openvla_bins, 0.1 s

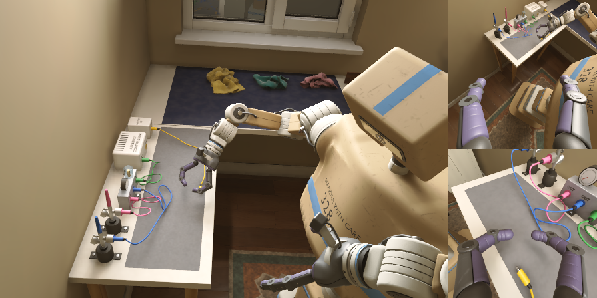R -120 135 1224, -53 84 -12, -78 -43 45, 27, tips 0 -22 130, 0 22 131. L 126 193 659, -45 17 88, 69 -55 46, 126, tips 0 75 146, 0 -74 147. Base. Camera 945, 6 -78 -63

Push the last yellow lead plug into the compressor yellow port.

136 123 142 129 117 119 57 128 128 128 128 128 128 128 128 128 128 128 128 255 128 128 128 128 128 128 128 128 128
